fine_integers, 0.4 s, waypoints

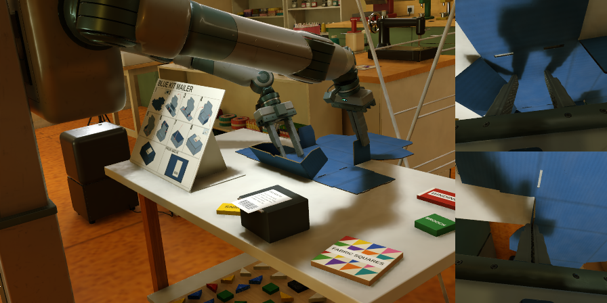R 841 -68 69, 32 0 -95, -1 100 0, 2. L 711 110 19, 0 -50 -86, 100 0 0, 56. Base. Camera -246 -1100 516, 49 82 -29, 84 -54 -10
84091,-6760,6871,-82,28162,1,220,71065,11033,1906,19255,19235,-5181,5563,0,0,0

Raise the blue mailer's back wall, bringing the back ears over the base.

83370,-6774,7471,-41,28182,-41,400,70957,10875,905,19294,19268,-5154,5601,21,75,1
